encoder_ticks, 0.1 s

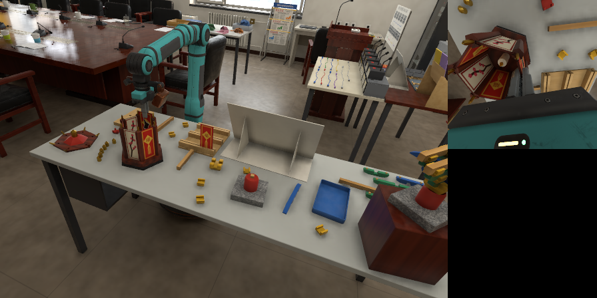R joints 17 -11 110 0 82 -96, 517 -142 972, 0 1 -100, -98 20 0, 3. Camera 1557 223 1518, -83 0 -56, -5 100 7
2246,1917,3297,2052,2976,959,3

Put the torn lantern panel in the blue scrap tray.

2246,1917,3246,2052,3029,959,0
